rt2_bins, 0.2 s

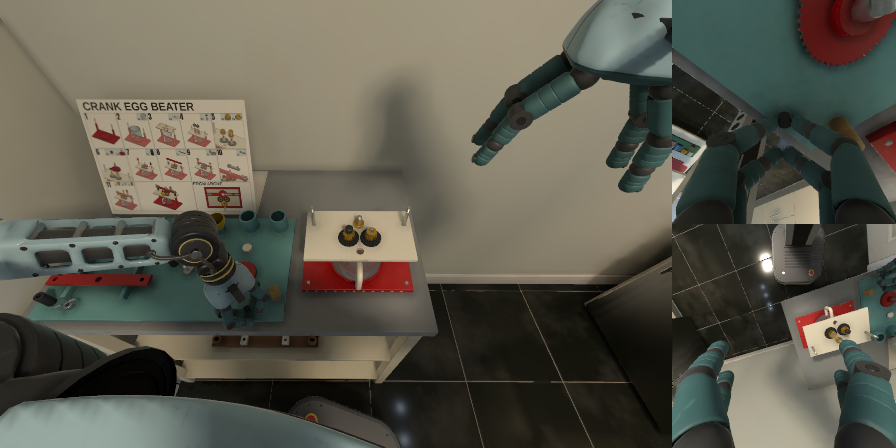R 403 -118 420, 0 0 -100, 0 100 0, 112, tips 19 -66 131, 19 66 131, -19 66 131, -19 -66 131. L 263 257 36, -12 -22 -97, 88 -47 0, 12, tips 19 15 131, 19 -13 131, -19 -9 129, -19 6 129. Base. Camera 125 24 585, 60 19 -78, 30 -95 0

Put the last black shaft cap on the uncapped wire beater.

0 128 128 128 128 128 128 0 128 128 128 128 128 128 128 128 128 128 128 128 135 121 148 128 128 128 255 128 128 128 128 127 129 128 127 129 128 129 129 128 128 128
